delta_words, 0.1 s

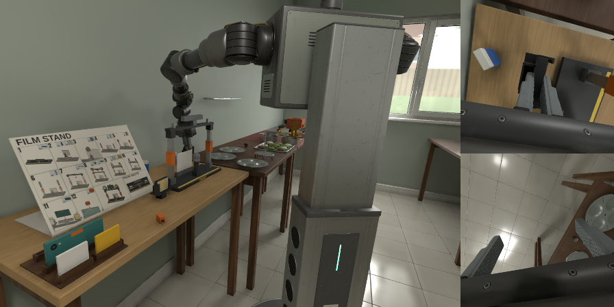R 474 48 1370, 0 100 0, -99 0 -13, 110. L -221 301 1388, 12 96 25, 90 0 -43, 11. Camera 417, 1 23 97, 100 -4 0

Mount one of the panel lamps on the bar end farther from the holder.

R right 0 L right 5 up 53 near 2 tipaway 0 close 11
